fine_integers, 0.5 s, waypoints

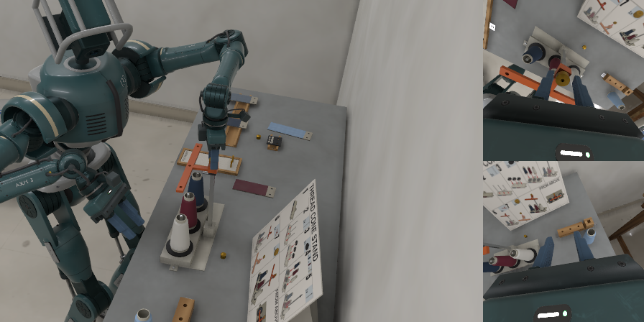R 451 -284 296, 69 18 -70, 25 -97 0, 40. L 448 59 291, 2 0 -100, 64 -77 1, 37. Base. Camera 1122 -1060 1283, -37 71 -60, 85 52 9
45084,-28402,29596,-27801,-3554,-11770,3965,44775,5905,29147,29492,10726,345,3734,0,0,0

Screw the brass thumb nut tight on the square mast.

45086,-28404,29579,-27803,-3555,-11766,3965,44823,5889,29141,29514,10668,344,34,-6,-26,2
